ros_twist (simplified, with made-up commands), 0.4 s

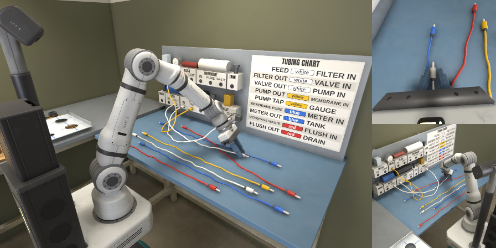R 531 -277 17, 13 -59 -80, -98 -20 -1, 22. Camera -255 -664 531, 68 61 -40, 66 -75 -2

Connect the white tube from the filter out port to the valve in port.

twist: {linear: {x: 0.001, y: 0.001, z: -0.004}, angular: {x: 0.00, y: 0.00, z: 0.00}}
gripper: {position: 0.022}
